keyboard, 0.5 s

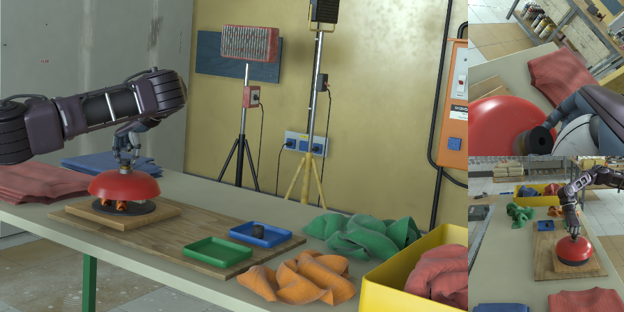R -248 349 1552, 1 100 0, -91 1 41, 14, tips 12 21 104, 13 59 105, 5 37 61, -8 34 54, -18 33 49. Base. Camera 505, 2 20 98, 100 -7 0

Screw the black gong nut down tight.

> a1 e44 x14 thumb 0 1 -1 index 0 -3 -1 middle 0 0 -4 ring 0 0 -3 little 0 0 -3
